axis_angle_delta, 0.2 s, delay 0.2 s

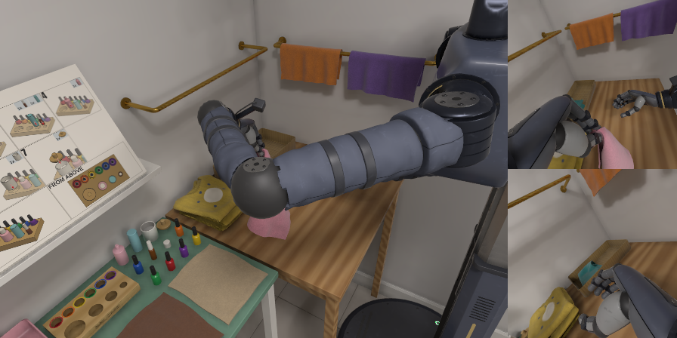R 461 -63 169, 83 43 -35, 46 -89 -1, 40, tips 15 19 124, 21 74 125, 4 75 125, -13 75 122, -27 77 109. L 510 101 332, -32 -20 -93, -41 91 -5, 0, tips 17 -39 124, 23 -52 126, 6 -48 125, -13 -47 122, -27 -48 109. Base. Camera 95 819 858, 43 -70 -58, -88 -47 -8

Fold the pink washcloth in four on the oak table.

right position: 0.2 1.0 0.1; rotation: 0.19 -0.20 0.96 2.7; gripper: 4.1; thumb: 0.0 0.0 0.0; index: 0.0 0.1 0.0; middle: 0.0 0.0 0.0; ring: 0.0 0.0 0.0
left position: -1.5 0.8 0.1; rotation: 0.03 -0.01 -1.00 13.9; thumb: 0.4 -4.1 -2.4; index: -0.5 2.7 -1.4; middle: -0.1 1.1 -0.7; ring: 0.0 0.0 0.0; little: 0.0 -0.1 0.0
base: 0.0 0.0 0.0
